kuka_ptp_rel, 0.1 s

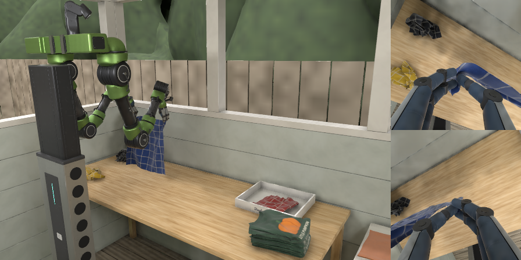R joints -8 14 127 33 -101 132, 535 -104 1229, 28 0 -96, -36 -93 -10, 0, tips 0 -5 146, 12 1 147, -12 3 148. L joints 6 11 127 41 -103 123, 534 197 1206, 28 0 -96, 37 -92 10, 0, tips 0 10 146, 12 -7 147, -12 -4 147. Torso joints 806. Base. Camera -909 -1473 1659, 76 60 -25, 61 -79 -2

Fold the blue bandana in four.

R: PTP_REL {A1 1.03, A2 0.12, A3 -0.96, A4 0.50, A5 0.65, A6 -1.39}
L: PTP_REL {A1 -1.04, A2 0.23, A3 -1.05, A4 -0.71, A5 1.48, A6 -0.18}
